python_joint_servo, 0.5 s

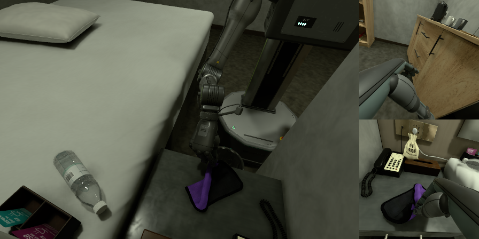R joints 18 17 100 20 -77 34, 672 -285 77, 7 36 -93, 95 -29 -4, 0, tips 18 48 150, 19 64 150, 8 53 75, -12 51 66, -26 50 60. L joints -16 18 132 -22 -72 117, 471 459 117, 81 -7 -59, -1 -100 10, 114, tips 18 13 147, 25 -124 148, 5 -124 149, -15 -125 145, -33 -123 122. Torso joints 517. Camera 1041 -340 670, -66 -15 -74, -27 96 5
right.servo_j([0.312, 0.300, 1.754, 0.348, -1.340, 0.592])
right.gripper.move(0.000)
right.move_thumb(0.018, 0.048, 0.150)
right.move_index(0.019, 0.064, 0.150)
right.move_middle(0.008, 0.053, 0.075)
right.move_ring(-0.012, 0.051, 0.066)
right.move_little(-0.026, 0.050, 0.060)
left.servo_j([-0.287, 0.309, 2.300, -0.390, -1.261, 2.036])
left.gripper.move(0.114)
left.move_thumb(0.018, 0.013, 0.147)
left.move_index(0.025, -0.124, 0.148)
left.move_middle(0.005, -0.124, 0.149)
left.move_ring(-0.015, -0.125, 0.145)
left.move_little(-0.033, -0.123, 0.122)
torso.move(0.517)

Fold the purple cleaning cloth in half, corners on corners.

right.servo_j([0.334, 0.261, 1.714, 0.353, -1.329, 0.525])
right.move_thumb(0.020, 0.074, 0.141)
right.move_index(0.023, 0.041, 0.141)
